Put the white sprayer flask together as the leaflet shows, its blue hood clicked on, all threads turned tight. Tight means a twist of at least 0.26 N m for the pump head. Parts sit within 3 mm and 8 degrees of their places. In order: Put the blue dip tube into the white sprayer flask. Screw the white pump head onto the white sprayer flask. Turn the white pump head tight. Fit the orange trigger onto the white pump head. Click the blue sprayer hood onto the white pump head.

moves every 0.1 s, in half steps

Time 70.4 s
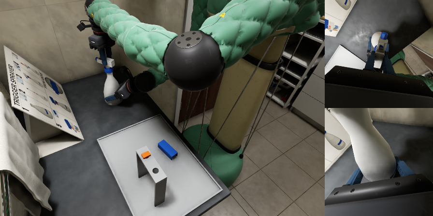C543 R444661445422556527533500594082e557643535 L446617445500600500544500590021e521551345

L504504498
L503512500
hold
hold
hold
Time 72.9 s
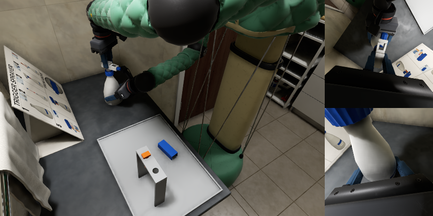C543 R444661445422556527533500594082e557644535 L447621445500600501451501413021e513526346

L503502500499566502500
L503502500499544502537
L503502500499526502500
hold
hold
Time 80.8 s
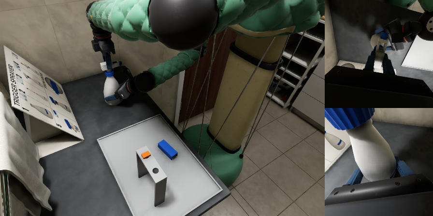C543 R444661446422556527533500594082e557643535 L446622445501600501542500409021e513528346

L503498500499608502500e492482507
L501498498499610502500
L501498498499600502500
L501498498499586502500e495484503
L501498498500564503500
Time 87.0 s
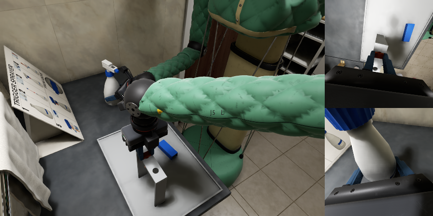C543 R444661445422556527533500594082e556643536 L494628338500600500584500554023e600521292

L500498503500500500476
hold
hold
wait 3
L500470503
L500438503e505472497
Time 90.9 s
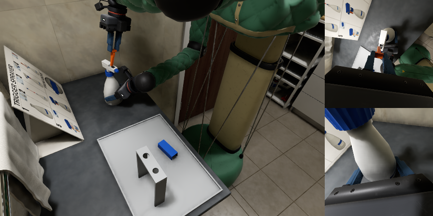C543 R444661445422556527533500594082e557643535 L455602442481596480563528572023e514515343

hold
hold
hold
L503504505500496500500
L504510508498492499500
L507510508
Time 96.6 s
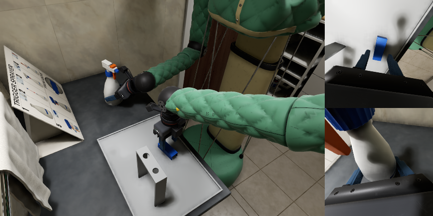C543 R444661445422556527533500594082e557643535 L513657370500600500574500567050e593539297

hold
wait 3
L499496504
hold
L499498504
hold
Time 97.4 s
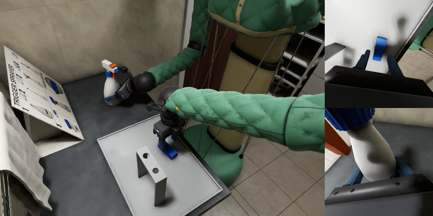C543 R444661445422556527533500594082e557643535 L512656370500600500574500567050e593539297

hold
L500516503
L500534503
L500542503e485522509
L500538503e485520509
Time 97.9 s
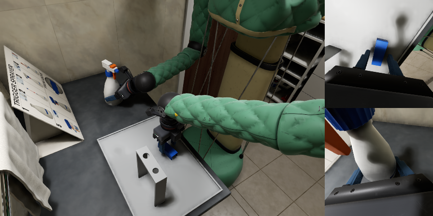C543 R444661445422556527533500594082e557643535 L512664370500600500574500567050e591543298

L500528503e489516507
L502514501
L502504501
hold
L500498503500500500460
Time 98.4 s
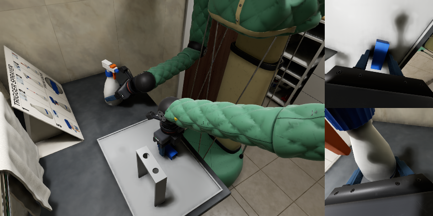C543 R444661445422556527533500594082e557643535 L513667370500600500574500567050e590545299

L500498503500500500460
L500496503500500500460
L500496503500500500469
hold
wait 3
L499470504
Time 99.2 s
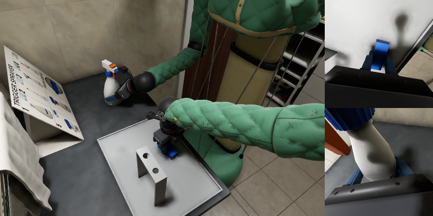C543 R444661445422556527533500594082e557643535 L513667370500600500574500567030e590545299

L494440508
L481412523497500500500
L470400540496498502500e468460498
L456396555495496503500e448460504
L445402566493496505500e430468514
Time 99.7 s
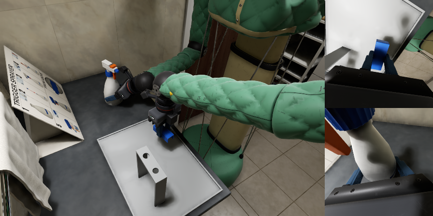C543 R444661445422556527533500594082e557643535 L506645378498600498573503568030e585536298

L439410577493496505500e419478522
L436416580495494506500e414480528
L435422581495494506500e407482536
L430426585493496505500e398482544
L427430588493496505500e396482550
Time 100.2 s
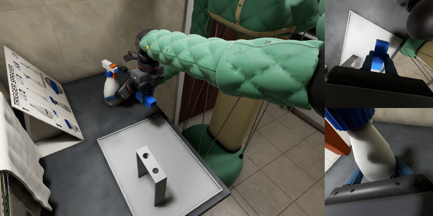C543 R444661445422556527533500594082e557643535 L489624398493599492569510571030e561530306

L426432592494496508500e395480557
L428436591494496508500e400480561
L428438591495494506500e402482568
L425444594495494506500e403488576
L424452595494496508500e406490583
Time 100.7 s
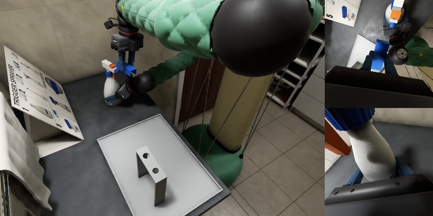C543 R444661445422556527533500594082e557643535 L470609420489598487565517574030e533524323

L423464597494496508500e408494590
L426482592495496506500e419498586
L439512577496498505500
L456538555498498503500
L479550529
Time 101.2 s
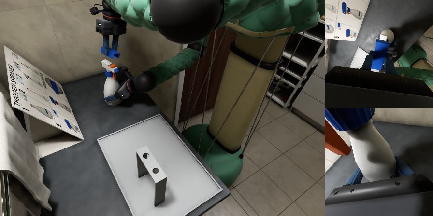C543 R444661445422556527533501595082e557644535 L450607444485597481562524575030e513526345

L495542506
L503524500
L504506498
hold
hold
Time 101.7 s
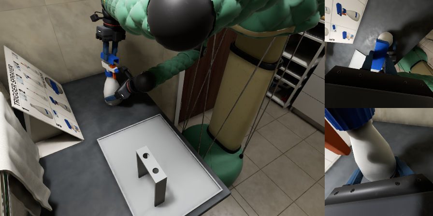C543 R444661445422556527533500594082e557644535 L449613445484597481562524575030e513530347

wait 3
L505498497
hold
hold
L503496500
hold
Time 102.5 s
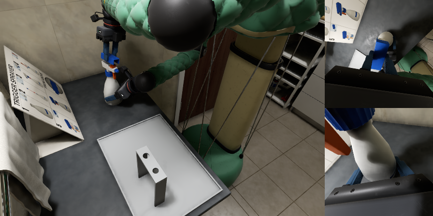C543 R444661445422556527533500594082e557644535 L449613445484597481562524575030e513530347

L503500500
L500506500
L497508498502498501500
L498506496
L499502494
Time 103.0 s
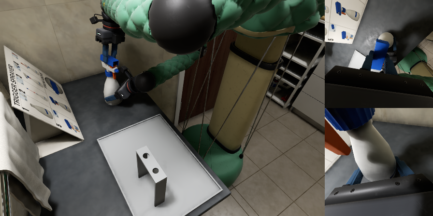C543 R444661445422556527533500594082e557644535 L448615444484597482561524576030e514531346

L498500493504500498500
L498500493509500492500
L499500494518500484500
L500502497524500483500e522522479
L500504497522500485500
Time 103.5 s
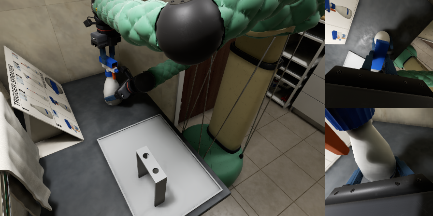C543 R444661445422556527533500594082e557643535 L448616443495600496563506578030e517535343

L503506500514500488500
L504506501
L503506502
L503502502
hold
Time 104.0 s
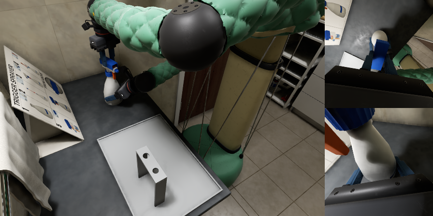C543 R444661445422556527533501594082e557643535 L448618443499600500563500578030e518538342

hold
hold
L503508500
L504520501
L504520501
L502516501
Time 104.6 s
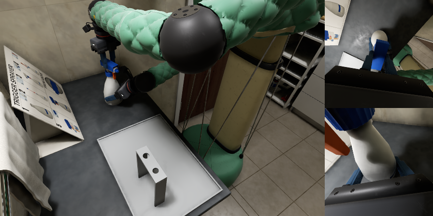C543 R444661445422556527533501594082e557643535 L448620443500600500563500578030e519539343

L502518501
L503520500
hold
hold
L500512500
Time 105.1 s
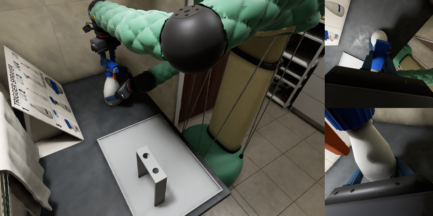C543 R444661445421556527533501594082e556643535 L448620443500600500563500578030e518539343

L502502501
L502496501
L502492501
hold
hold
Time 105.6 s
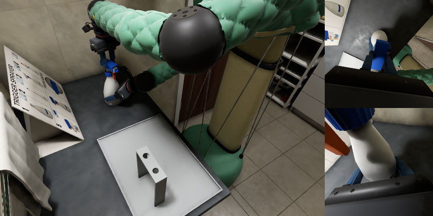C543 R444661445422556527533501594082e557643535 L448620443500600500563500578030e518539343

R504496501500500500500
hold
L503492500
R503498500
R503496500
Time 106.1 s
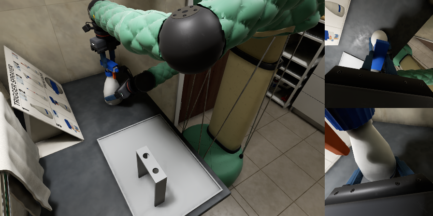C543 R444661445422556527533501594082e557643535 L448620444500600500563500578030e519539343

hold
hold
hold
R503498500500500500528 L503496500500500500540
hold
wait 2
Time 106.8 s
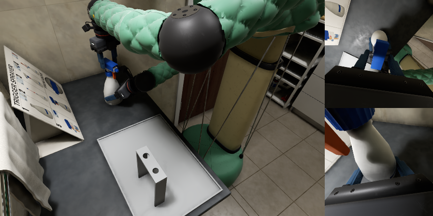C543 R444661445422556527533500594082e557643535 L448620444500600500563500578064e518539343

hold
hold
hold
R510494497 L503480500
R523486493 L503450500
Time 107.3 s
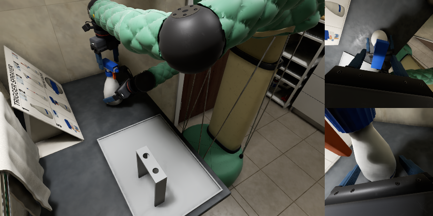C543 R444661445422556527533501594110e557643535 L448618444500600500563500578070e518538342

R533480491 L503424500
R534476489 L504406501e497452488
R532476489 L503412500
R532476489 L502430501
R532476489 L503460502
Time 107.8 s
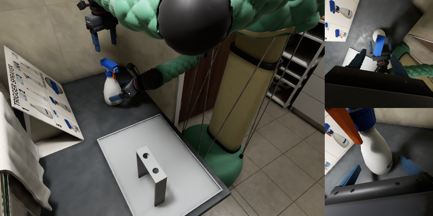C543 R452655443422556527533501594110e562644534 L448598444500600500563500578070e518527340

R532476489501500498500
R532476489e504496488 L503496500
R532476489 L503498500
R530476491
R530478491
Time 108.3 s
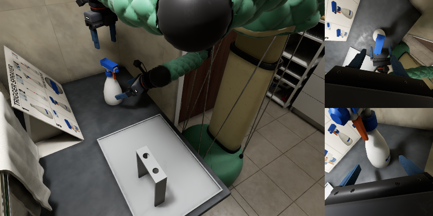C543 R461650440422557527533500594110e566643532 L448596443500600500563500578070e518526340

R523482493
hold
hold
hold
hold
hold
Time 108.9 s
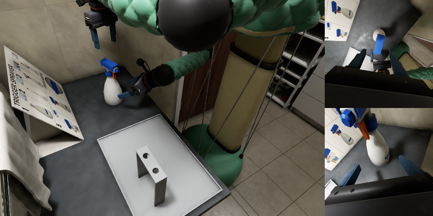C543 R463648439422557527533500594110e568643531 L448596443500600500563500578070e518526340

R504498498
hold
hold
hold
hold
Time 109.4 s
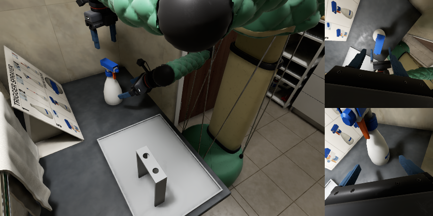C543 R463648439422556527533500594110e568643531 L448596443500600500563500578070e518526340

hold
hold
hold
hold
hold
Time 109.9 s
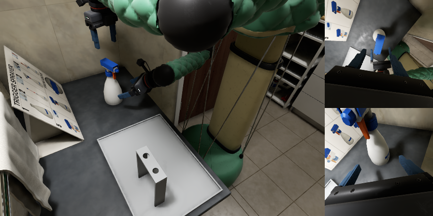C543 R463648439422556527533500594110e568643531 L448596443500600500563500578070e518526340

done
